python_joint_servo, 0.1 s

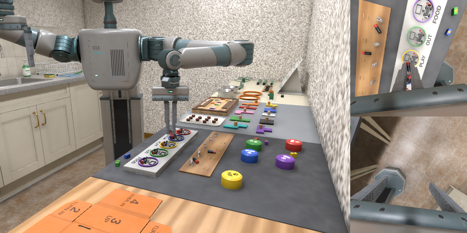R joints 128 56 -99 124 -60 97 -112, 441 -279 315, 0 0 -100, 0 -100 0, 128. L joints 87 59 -91 122 -93 88 -118, 504 305 74, -1 0 -100, -1 -100 0, 11. Torso joints 695. Base. Camera 1416 322 387, -96 0 -27, 0 100 0
right.servo_j([2.230, 0.976, -1.736, 2.156, -1.055, 1.689, -1.961])
right.gripper.move(0.128)
left.servo_j([1.525, 1.027, -1.589, 2.122, -1.617, 1.536, -2.059])
left.gripper.move(0.011)
torso.move(0.695)
base.move(0.000, 0.000, 0.000)

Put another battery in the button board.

left.servo_j([1.514, 0.991, -1.586, 2.123, -1.632, 1.529, -2.331])
left.gripper.move(0.000)
